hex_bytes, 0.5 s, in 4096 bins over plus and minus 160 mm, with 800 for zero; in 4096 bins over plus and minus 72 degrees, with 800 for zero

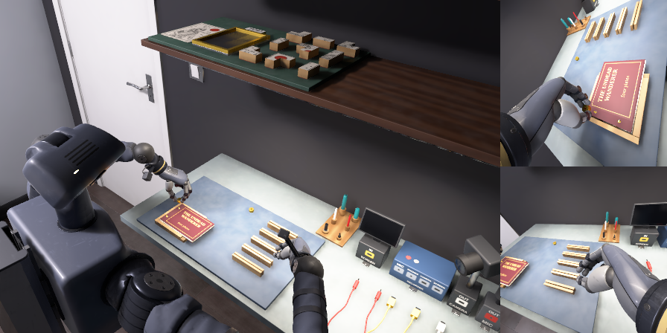R 110 855 785, -55 71 44, 62 0 78, 4, tips 15 37 124, 23 56 126, 6 56 125, -10 40 66, -22 39 59. L -236 919 1100, 0 100 0, -99 0 -11, 11, tips 15 -34 124, 23 -58 125, 6 -61 125, -10 -43 56, -22 -41 51. Base. Camera 1002, 2 57 82, 100 -3 0

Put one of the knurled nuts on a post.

800800800800800800F5C80080080080080080080080080080080080080080080082D82B892800800800FFF80080080080C7F780880280D7F6800800800800800800800800800
